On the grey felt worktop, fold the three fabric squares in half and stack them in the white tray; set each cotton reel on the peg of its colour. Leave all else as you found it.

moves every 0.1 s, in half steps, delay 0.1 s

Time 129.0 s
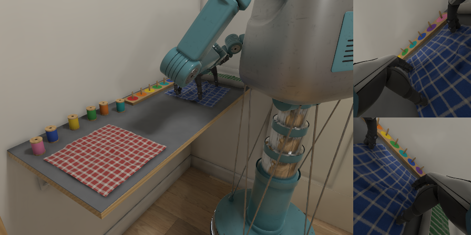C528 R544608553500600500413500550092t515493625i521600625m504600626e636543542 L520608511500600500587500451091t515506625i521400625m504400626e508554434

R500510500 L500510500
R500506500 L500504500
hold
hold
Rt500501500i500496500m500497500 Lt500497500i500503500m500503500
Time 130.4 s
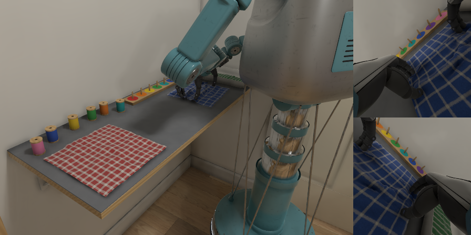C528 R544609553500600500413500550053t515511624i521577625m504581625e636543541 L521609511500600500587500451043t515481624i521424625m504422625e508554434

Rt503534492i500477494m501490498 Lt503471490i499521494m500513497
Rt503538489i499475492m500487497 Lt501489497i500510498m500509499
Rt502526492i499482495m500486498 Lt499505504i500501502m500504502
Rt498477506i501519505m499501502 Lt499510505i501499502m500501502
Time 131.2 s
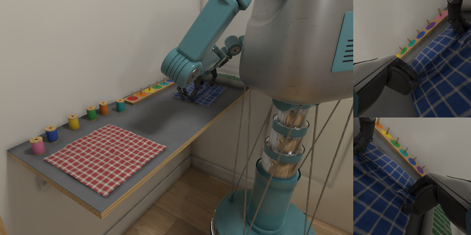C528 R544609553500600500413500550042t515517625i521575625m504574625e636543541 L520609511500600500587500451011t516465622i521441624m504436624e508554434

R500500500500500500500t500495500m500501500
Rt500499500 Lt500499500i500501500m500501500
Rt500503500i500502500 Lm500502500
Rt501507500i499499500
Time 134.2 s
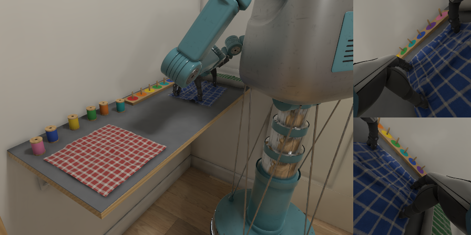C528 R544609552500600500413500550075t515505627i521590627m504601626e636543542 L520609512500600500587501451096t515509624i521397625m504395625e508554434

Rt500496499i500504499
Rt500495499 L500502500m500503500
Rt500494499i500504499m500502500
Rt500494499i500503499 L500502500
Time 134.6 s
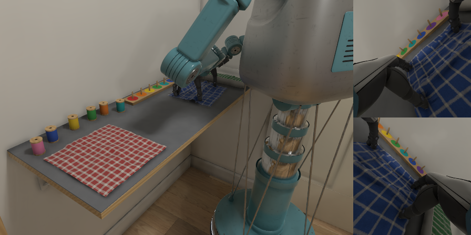C528 R544609553500600500413500550080t515502626i521594626m505600626e636543542 L520609512499600500587501451096t515509624i521397625m504397625e508554434

hold
Rt501496499 L499502502m500502501
hold
Ri500501500
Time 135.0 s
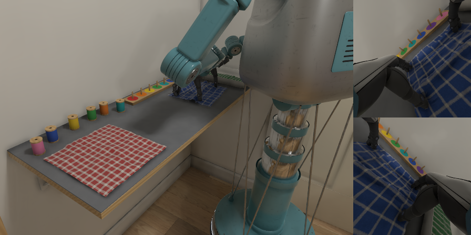C528 R544609553500600500413499550084t515499625i521595626m505600626e636543541 L519609512499600500587501451096t515509624i521397625m504398625e508554434

hold
L497502501
Lm500501500
hold
L500502500m500499500
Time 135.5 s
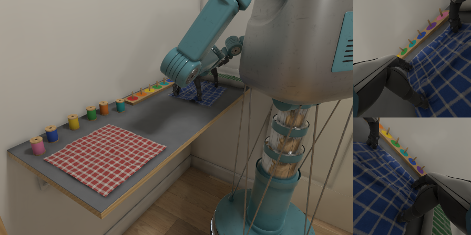C528 R544609552499600500413499550086t515497625i521597626m505601626e637543541 L519609512499600500587501451096t515509624i521397625m504398625e508554434

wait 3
Lm500499500
hold
Lm500498500
hold
hold
R500494500 L499494502
R500486500 L499486502
R499488502t500495500i500505500m500499500 L500486500
hold
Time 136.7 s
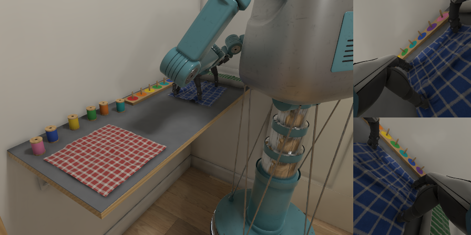C528 R544607553500600500413500550089t515496625i521598626m505602626e637543542 L519607512500600500587500451096t515509624i521397625m504396626e507554434

R500498500m500499499 Lm500501500
hold
R500498500t500503500i500499500m500499499 Lt500494501i500505501m500502500
R500492500t500509500i500493500m500493500 L500492500t500489501i500510501m500507500
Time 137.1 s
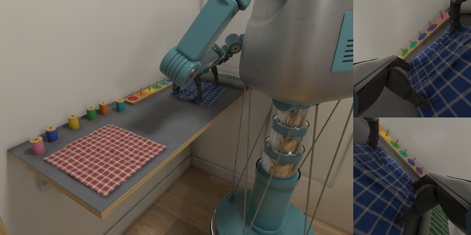C528 R544607553500600500413500550093t515493624i521601626m505601625e637542542 L519607512500600500587500451096t515508624i521398625m504397625e507554434

R500486500500498500500t500512500i500490500m500488500 L499486502t500486501i500513501m500512500
R497490501t500511500i500490499m500487500 L499488502t500488500i500511500m500512500
R497496501t500511500i500491499m499488500 Lt500490500i500509500m500512500
R496498500t500505500i500491500m499495500 Lt500496500i500508500m500510500
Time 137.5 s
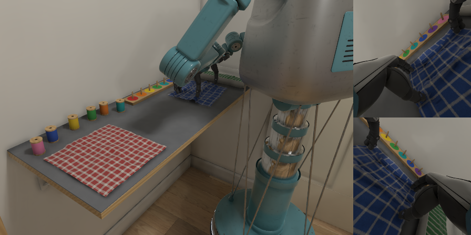C528 R544605553500600500413500549067t515506625i521589625m504587625e637542543 L519605512500600500587500451067t515493625i521412626m504410625e507554435

R496500500501498503500t500505500i500495500m500495500 L501500503502498501500t500495500i500502500m500505500
Rt500503500i500497500m500499500 Li500502500m500504500
R497504501t500515499i500492500m500495500 L502502501m500501500
R497506501t500501500i500498500m500499500 L502506501t501486499i500509499m500506499
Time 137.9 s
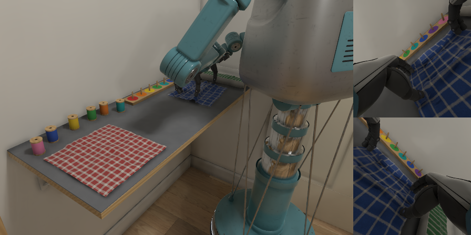C528 R543605553499600500412499548058t515511625i521583625m504583625e637542543 L519605512499600501587501451058t515489625i521416626m504416626e507554435

R498510499t500511499i500492500m500495500 L502512501499498502500t500500499i500502500m500501500
R498514499t500494500i500503500m500501500 L502516501t500490499i500506499m500504499
R500518500 L500516500502500501500t499507500i500497500m500498500
R500516500 L500514500
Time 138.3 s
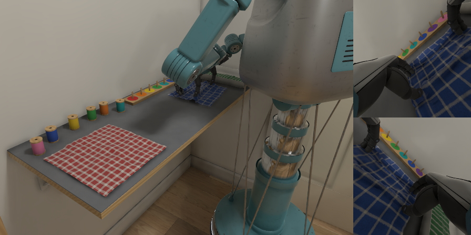C528 R543608553499600500412499548048t515517624i521579625m504581625e636542542 L520608513499600500588501452047t515482624i521421625m504420625e508555435

R498512499 L500512500
L500508500
hold
Rt500499500
hold
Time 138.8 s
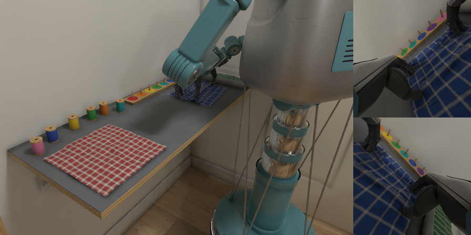C528 R542609553499600500412499548055t515512624i521582625m504582625e635543541 L520609513499600501588502452055t515488624i521418625m504418625e509555435

Rt500497500i500502500m500502500 Lt501503500i500498500m500498500
R499504502502500501500t500490500i500508500m500509500 L498502499t501510500i500492500m500492500
R498504503t501482500i500513500m500516500 L495502501t501518500i500487500m500487500
R498504503t501475498i500517500m500518500 Lt501523499i500486500m500486500
R498504503t501472495m500515500 L496504502t501521498i500490500
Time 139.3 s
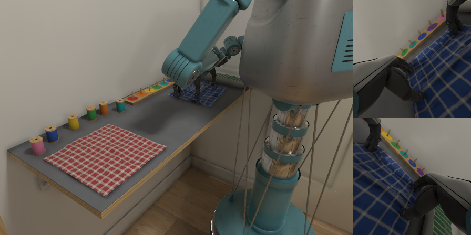C528 R542609553498600501412498548074t515503625i521592626m504593625e635543541 L519609513499600501588502452074t515497625i521409626m504408625e509555435

R496504502t501479493 L496504502t501516497
R495502504t500493498i500504499m500508500 L495502501
R492502505t499505502 L492502505t499500500m500501500
R492502505t499509504m500506499 L492502505t499483504i500507501m500505500
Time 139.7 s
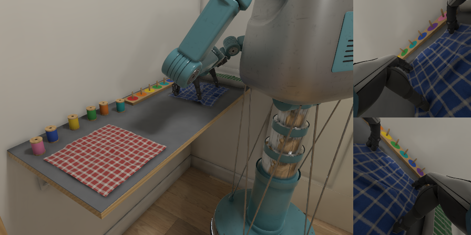C528 R541609554498600501412498548096t516481621i521603625m504603626e634543540 L518609514498600501588502452096t516515622i521401626m504404625e508555435

R493502503m500505499 L493502503t500468505i500516501m500509500
R495502504m500505499 L493502503t501456503i499525501m500513500
R492502505 L491502504t501466501i500517500m500509500
R492502505t500502501 L491506504t501481499i500506500
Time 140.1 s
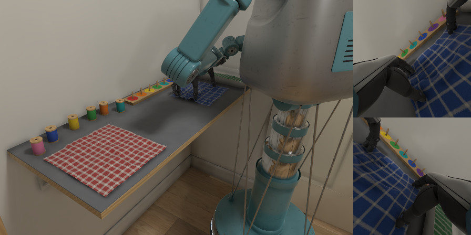C528 R540610554498600501412498548096t515488623i521604625m504608625e632542540 L517609514499600501588501452055t515489627i520422627m504416625e508554435

R492502505m500501500 L491508504t501491497i500500498m500505500
R492502505m500500501 Lt501497498i500497499m500503500
R493502503t500503501m500499501 Lt501498498i500497499m500503500
R493502503 Lt501496499i501500500m500504500
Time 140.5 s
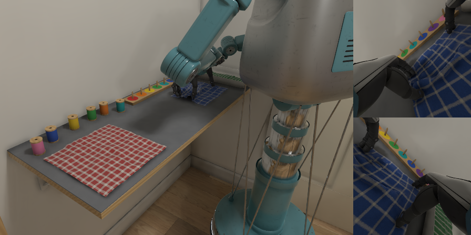C528 R539609555498600501412498548096t515488623i521604625m504607625e631542539 L517609515500600501588501452053t515488625i520422626m504419625e507554436

Rm501500500 Lt500496499m500504500
Lm500504500
Lt500496500
Lm500502500
Lt500497500
Rt501501500
R500502500 L497502501
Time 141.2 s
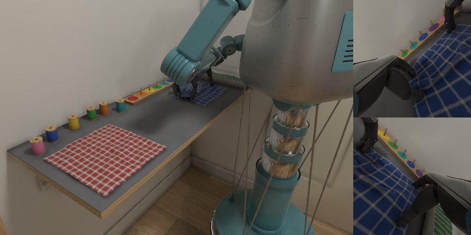C528 R538609555498600501412498548096t515490624i521604625m504605626e630541539 L516609515499600501588501452051t515489624i521423625m504424625e508554436

R500490500m500501499 L497492501
R500478500 L500480500
R500472500t500499500 L500472500t501500500i500497500m500494500e490492505
R500474500t499499500m500499500 L500474500t500506500i500491500m500489500
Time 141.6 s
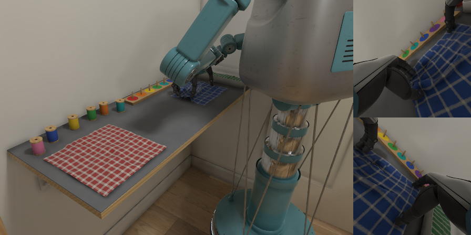C528 R538607555498600501412498548096t516491624i521604625m505605625e631541540 L516607515499600501588502452048t515487624i521423626m504425625e507554436

R500484500t499499500 L500484500t500512500i500486500m500484500
Lt500516500i500483500m500483500
Lt500514500i500487500m500487500
Lm500492500
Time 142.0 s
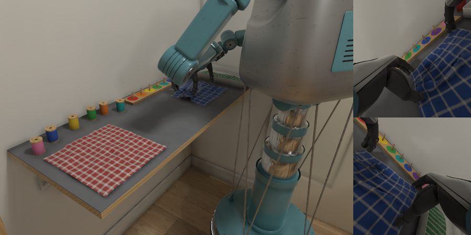C528 R538603555498600501412498548096t515489624i521604625m505605625e632540542 L516604515499600501588502452072t515497625i521409626m504409625e506553436

hold
Rt500502501i500495501m500496501 Lt500497500i500502500m500504500
R500498500t500508501i500489501m500490501 L500498500t500491500i500508500m500510500
R503496499t500511501i500486501m500487501 L500496500t500488500i500511500m500512500
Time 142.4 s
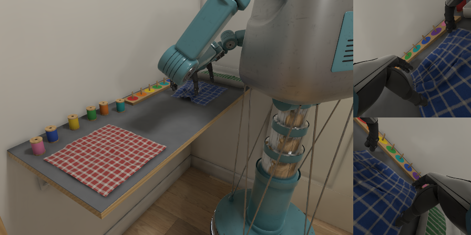C528 R538603555498600501412498548096t515490624i521601625m505603625e632540542 L516604515498600501588502452085t515503625i521403626m504404625e506553436

R503496499t500513500i500489500m500489500 L503496499t500489500i500510500m500512500
R503498499t500511500i500490500m500489500 L503498499500502500500t500489500i500510500m500512500
R503500499t500510500i500491500m500489500 L504500498t500489500i500511500m500512500
R504502498500502500500t500512500i500490500m500488500 Lt500490500i500511500m500512500
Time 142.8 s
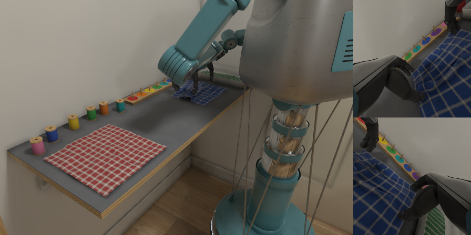C528 R539603555498600501412498548067t515505625i521586626m505588626e632540542 L516603514498600501587502451057t515490625i521416626m504419625e506553436

Rt500511500i500492500m500493500 L503500499t500490500i500511500m500505500
R503500499i500496500m499494500 L503500499t500492500i500506500m500505500
R503498499t500502500i500497500 L504500498498502499500t500497500i500504500m500502500
R504500498498502499500t500500499i500497499m500498499 Lt500501500i500502500m500501500
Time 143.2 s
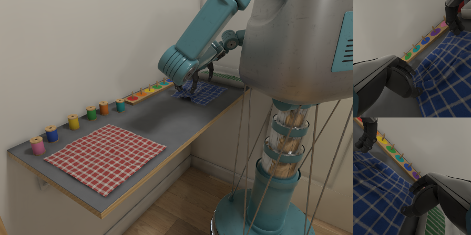C528 R539603555498600501413498549048t515516625i521578626m504579626e633540542 L517603514499600501587502451038t515480625i521427626m504427625e506553436

Rt500509499i500491499m500496499e501496505 L503502499t500495499i500505499m500502500
R503502499t500501500i500498500m500499500 L503502499t500498500i500501500m500501500
R504504500i500502500 L503504499500502500500
R504506498 L501504498i500498500
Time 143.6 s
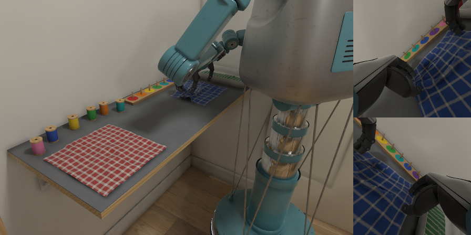C528 R540603555499600500413499550039t515520624i521572625m504575625e633540543 L518603514499600500587501450031t515476624i521431625m504430625e506553436

R501508498m500501500 L501508498m500499500
R500512500 L501512498
R500516500 L500516500
R500518500 L500518500
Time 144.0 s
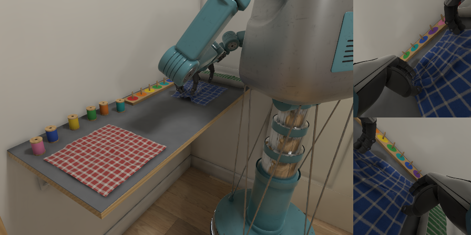C528 R540605554499600500413499550044t515517625i521576625m504576626e633541542 L518605514499600500586501450033t515477625i521429625m504429625e506554435

R500516500 L500516500
R500514500 L500514500
R500512500 L500512500
R500510500 L500510500
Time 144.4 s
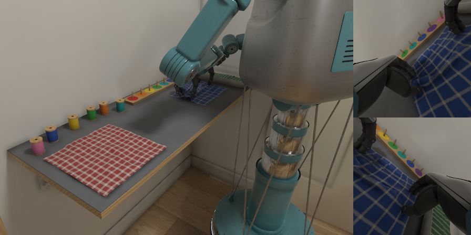C528 R540608554499600500413499550044t515517625i521576625m504576625e633542541 L518608514499600500586501450033t515477625i521429625m504429625e507554435

hold
hold
hold
R503504499t500506500i500495500m500495500 L501504498t500494500i500505500m500505500
R504504498 L504504498
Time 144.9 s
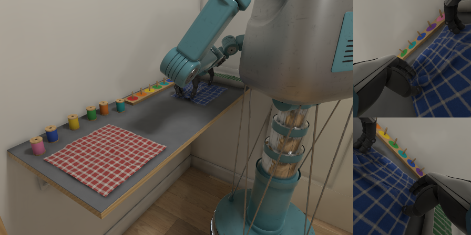C528 R540609554499600500413499550043t515517624i521576625m504576625e633542540 L518609514499600500586501450032t515476625i521430625m504430625e507554435

R507504497m500495500 L505504496i500505500
R507504497t501505500i500495500m500494500 L504504498t500494500i500505500m500505500
R505504499t501505500m500495500 L504504498t500495500i500505500m500505500
R505504499t501505500i500496500m500494500 L504504498t500495500i500505500
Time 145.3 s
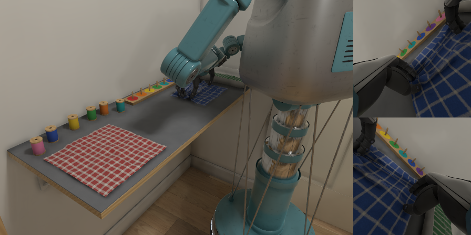C528 R541609554499600500413499550031t515523625i521569625m504569626e634543541 L519609513499600500586501450020t514471625i521436625m504436625e508554435

R505504499t501505500i500495500m500494500 L504504498t501494500i500505500m500505500
R505504499t500505500m500495500 L505504496t501494499i500505500m500505500
R507504497t500505500i500495500m500494500 L505504496t501493499i500506500m500505500
R507504497t500506500i500495500m500494500 L505504496t501493500i500506500m500505500
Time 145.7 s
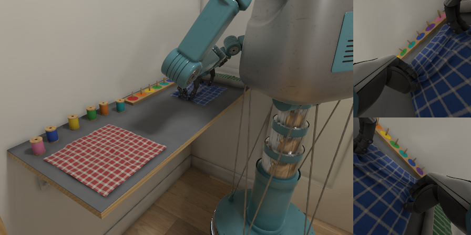C528 R542609553499600500413499550023t515526625i521565625m504563626e635543541 L520609512499600500586501450011t515467625i521441626m504441625e508555434

R505504499t501505500i500495500m500494500 L505504496i500506500m500505500
R505504499t501506500i500495500m500494500 L504504498t500494500i500507499m500505500
R505504499t500506500i500495500m500494500 Lt500493499i500507499m500505500
R507504497t500506500i500495500m500494500 L501504498t500492499i499508498m500505500
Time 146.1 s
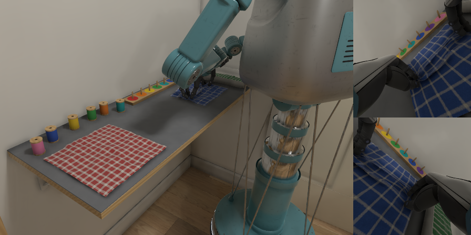C528 R543609552499600500413499550011t515532625i521559625m504556626e636543541 L521609512499600501586501450001t514462625i522446626m504447625e509555434

Rt500507499i500495500m500494499 Lt501496499m500505500
R507506497t500507499i500494500m500493499 Lt501490497i499507498m500503499
Rt500507499i500494499m500494499 Lt503475490i498517493m500508495
Ri500494499 Lt505463482i497525488m501512493
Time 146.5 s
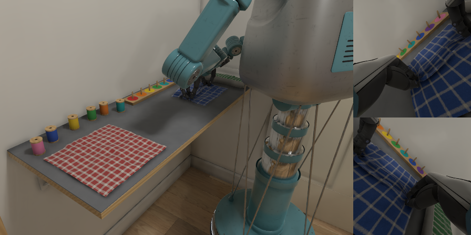C528 R544609552499600500413499550001t515536625i521554626m504551626e637544541 L521609512499600501586501450000t514462626i522448626m504449626e509555434

Rt501502499i500493498m501499499 Lt506459478i496528486m501513492
hold
Rt502517494i499490496m501493496
Rt503531487i498483491m501488494
Rt505541480i497476487m501484492
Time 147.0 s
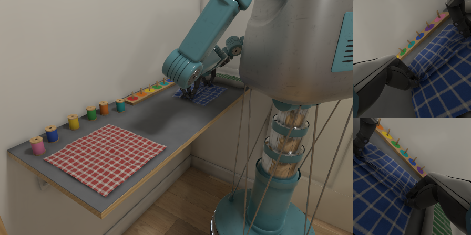C528 R544609552498600500413498550000t515536625i521551626m504551626e637544541 L521609512499600501586501450000t515462625i522449626m506450625e509555434

Lt505459478
hold
Rt505539479
hold
R503506499
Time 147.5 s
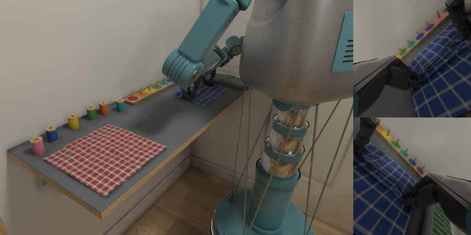C528 R544609552498600501413498550000t515538625i521551626m504551627e637544541 L521609512499600501586501450000t515462625i522449626m506450625e509555434

R503502499 L498500499
R503498499 L498496499
R502492501 L498492499
R500486500 L500486500
